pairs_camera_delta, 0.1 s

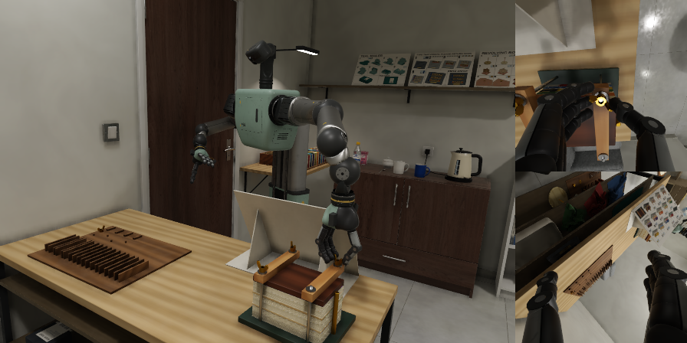R -288 4 1829, 12 72 -68, 64 -58 -50, 126, tips 0 -76 145, 23 74 147, 0 74 147, -23 74 147. L 214 227 965, -2 98 21, 75 16 -64, 23, tips 0 21 145, 23 -19 146, 0 -20 147, -23 -19 147. Base. Camera 592, 4 -98 -21

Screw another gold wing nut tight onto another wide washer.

R: position x=+0 y=+0 z=+0 thumb thumb_x=+0 thumb_y=+0 thumb_z=+0 index index_x=+0 index_y=-1 index_z=+0 middle middle_x=+0 middle_y=+0 middle_z=+0 ring ring_x=+0 ring_y=+0 ring_z=+0 | L: position x=+0 y=-1 z=+0 rotation rx=-0.2 ry=+7.3 rz=+1.5 grip=-15 thumb thumb_x=+0 thumb_y=-2 thumb_z=+0 index index_x=+0 index_y=+0 index_z=+0 middle middle_x=+0 middle_y=+2 middle_z=+0 ring ring_x=+0 ring_y=+0 ring_z=+0 | base forward=+0 left=+0 turn_left=+0.0
